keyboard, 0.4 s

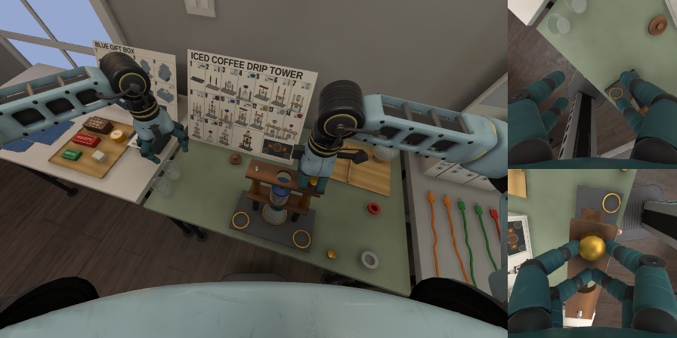R 132 433 237, 0 100 -1, -13 -1 -99, 22, tips 19 -19 130, 19 19 131, -19 4 125, -19 -5 126. L -238 445 341, 0 100 0, 87 0 50, 62, tips 19 39 131, 19 -39 131, -19 -39 131, -19 39 131. Base. Head 0 58. Camera 1497, 0 85 53, 100 0 0

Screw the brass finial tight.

R> w2 e6 x15
